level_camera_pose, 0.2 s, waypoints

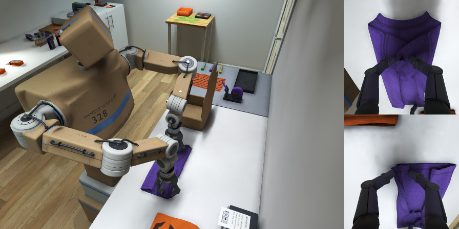R -17 920 550, 0 100 0, -92 1 40, 28, tips 0 -23 146, 0 22 146. L 12 914 794, 0 100 0, 91 0 -40, 26, tips 0 23 145, 0 -19 146. Base. Camera 947, 0 64 76, 100 0 0
R496730387500600500408501540028t500500500i500500500 L503729448500600500591500460026t500500500i500500500 B500500500

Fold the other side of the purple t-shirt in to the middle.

R495730388501600500408501540048t500491500i500511501 L503729448500600500591500460042t500507501i500490501
